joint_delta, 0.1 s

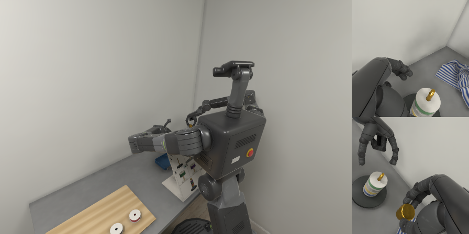R joints 103 53 -119 102 78 -35 25, 512 -210 220, 0 0 -100, 85 53 0, 23, tips 15 27 124, 24 65 126, 6 65 125, -11 43 56, -22 42 51. L joints 64 23 -86 74 74 -22 53, 560 -52 142, -14 -70 -70, -98 19 0, 81, tips 15 2 124, 23 -95 126, 7 -95 125, -10 -40 66, -22 -39 59. Torso joints 396. Base. Camera -401 576 828, 75 -52 -41, -54 -84 6

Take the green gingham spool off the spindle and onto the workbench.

R500500500500501500499485t501515496i498491498m500493498r500500500l500500500 L484473499476475511513495t500497500i500501500m500501500r500500500l500501500 B500500500
